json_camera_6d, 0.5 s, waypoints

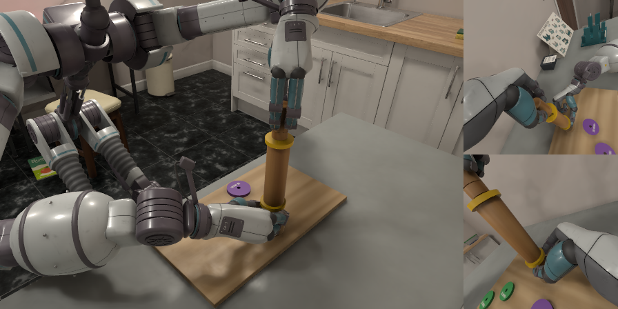R 83 122 782, 48 -1 88, 84 30 -45, 11, tips 23 36 153, 25 79 155, 9 56 79. L 91 -72 665, 0 83 55, 3 -55 83, 19, tips 21 -38 153, 34 -78 155, 9 -77 154. Camera 1411, 2 -84 -55
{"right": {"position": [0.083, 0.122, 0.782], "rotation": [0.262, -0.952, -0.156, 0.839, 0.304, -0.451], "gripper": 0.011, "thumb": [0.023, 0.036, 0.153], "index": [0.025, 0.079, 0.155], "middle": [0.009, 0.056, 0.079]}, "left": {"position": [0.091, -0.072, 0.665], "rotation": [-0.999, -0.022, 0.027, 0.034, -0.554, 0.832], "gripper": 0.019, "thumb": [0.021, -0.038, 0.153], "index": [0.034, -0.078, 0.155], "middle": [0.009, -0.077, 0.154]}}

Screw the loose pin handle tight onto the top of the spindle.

{"right": {"position": [0.083, 0.121, 0.782], "rotation": [0.262, -0.952, -0.157, 0.840, 0.305, -0.449], "gripper": 0.000, "thumb": [0.030, 0.066, 0.142], "index": [0.029, 0.049, 0.143], "middle": [0.009, 0.056, 0.079]}, "left": {"position": [0.092, -0.071, 0.668], "rotation": [-0.747, -0.372, 0.550, 0.664, -0.405, 0.628], "gripper": 0.004, "thumb": [0.024, -0.068, 0.142], "index": [0.031, -0.060, 0.149], "middle": [0.008, -0.065, 0.149]}}
